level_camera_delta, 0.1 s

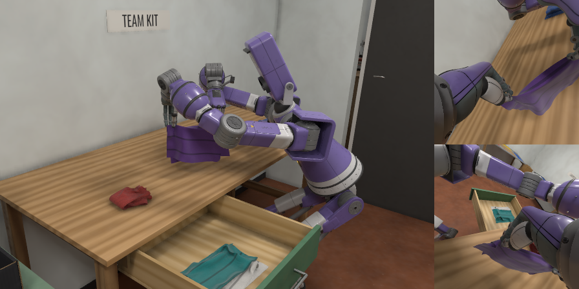R 22 458 1485, 0 100 0, 14 0 -99, 0, tips 13 38 125, 21 46 124, 8 50 126, -13 47 122. L -163 458 1459, 0 100 -1, 14 -1 -99, 0, tips 15 -39 125, 22 -50 126, 5 -48 126, -13 -47 122. Base. Camera 1491, 1 35 94, 100 -3 0

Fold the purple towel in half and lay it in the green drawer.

R499500499500500500500t506535482i497482490m497488494r500500500 L499500499500500500500t504466483i496520491m500510494r500500500 B517512562
